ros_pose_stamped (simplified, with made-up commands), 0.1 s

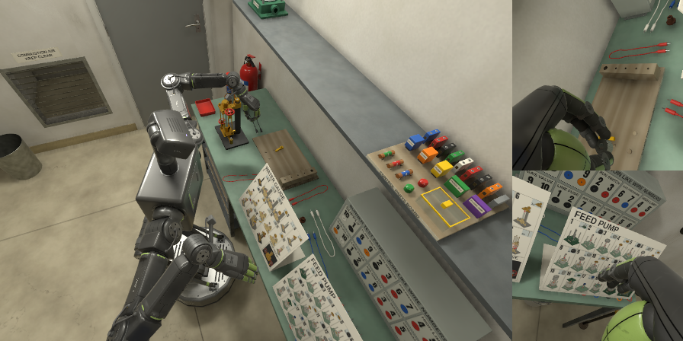R 311 -321 1201, -1 0 -100, 100 0 -1, 96, tips 15 -12 123, 21 106 124, 4 106 125, -13 107 122, -28 104 102. L 300 481 1143, -1 0 -100, -96 29 1, 10, tips 15 -35 124, 24 -60 125, 6 -59 125, -10 -43 56, -22 -42 51. Base. Camera 355 -596 2114, 0 60 -80, 100 6 4
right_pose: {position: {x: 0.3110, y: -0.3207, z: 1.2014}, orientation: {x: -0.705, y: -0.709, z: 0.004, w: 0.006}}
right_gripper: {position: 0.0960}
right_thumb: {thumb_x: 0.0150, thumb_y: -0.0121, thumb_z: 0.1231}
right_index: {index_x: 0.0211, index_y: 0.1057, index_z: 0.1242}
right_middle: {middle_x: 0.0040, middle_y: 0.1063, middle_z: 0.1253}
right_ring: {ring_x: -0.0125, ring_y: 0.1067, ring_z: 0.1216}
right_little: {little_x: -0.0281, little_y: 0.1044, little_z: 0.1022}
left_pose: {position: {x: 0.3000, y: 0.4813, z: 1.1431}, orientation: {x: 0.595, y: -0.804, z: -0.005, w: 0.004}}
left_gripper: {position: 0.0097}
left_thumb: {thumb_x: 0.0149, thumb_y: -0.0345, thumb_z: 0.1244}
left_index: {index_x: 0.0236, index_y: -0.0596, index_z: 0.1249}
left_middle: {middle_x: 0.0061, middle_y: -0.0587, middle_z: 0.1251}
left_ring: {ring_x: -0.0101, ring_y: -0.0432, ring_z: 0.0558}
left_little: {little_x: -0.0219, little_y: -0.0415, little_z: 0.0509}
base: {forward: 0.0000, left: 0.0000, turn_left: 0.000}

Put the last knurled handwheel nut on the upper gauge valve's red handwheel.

right_pose: {position: {x: 0.3038, y: -0.3151, z: 1.2050}, orientation: {x: -0.705, y: -0.709, z: 0.003, w: 0.001}}
right_thumb: {thumb_x: 0.0149, thumb_y: -0.0120, thumb_z: 0.1231}
left_pose: {position: {x: 0.2931, y: 0.4867, z: 1.1428}, orientation: {x: 0.595, y: -0.803, z: -0.001, w: 0.002}}
left_gripper: {position: 0.0000}
left_thumb: {thumb_x: 0.0149, thumb_y: -0.0495, thumb_z: 0.1195}
left_index: {index_x: 0.0227, index_y: -0.0552, index_z: 0.1236}
left_middle: {middle_x: 0.0061, middle_y: -0.0487, middle_z: 0.1201}
left_ring: {ring_x: -0.0106, ring_y: -0.0428, ring_z: 0.0553}
left_little: {little_x: -0.0215, little_y: -0.0415, little_z: 0.0508}
base: {forward: -0.0355, left: 0.0270, turn_left: 0.000}
